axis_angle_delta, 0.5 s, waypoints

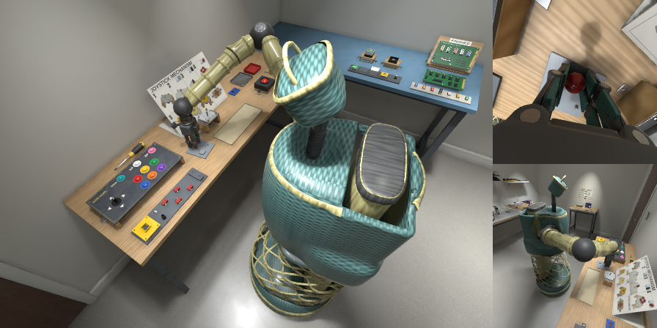R 660 -191 36, 0 1 -100, 11 -99 -1, 30. Base. Camera 28 513 980, 27 -55 -79, -93 -37 -5

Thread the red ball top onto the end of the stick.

position: 1.3 3.8 8.2; rotation: -0.04 -0.01 1.00 5.1; gripper: 0.1
